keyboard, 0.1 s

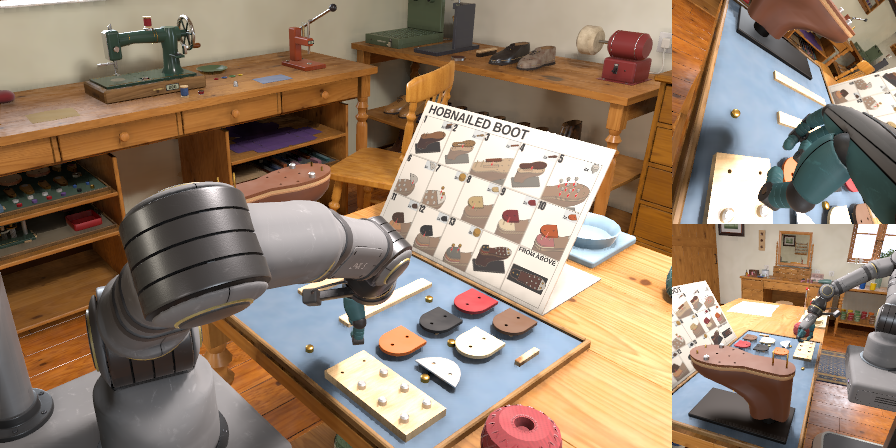R 24 526 739, 0 100 1, -8 -1 100, 13, tips 14 21 90, 14 58 91, 5 36 62. Base. Camera 609, 0 43 90, 100 1 0

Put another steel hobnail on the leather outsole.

> d1 f9 s5
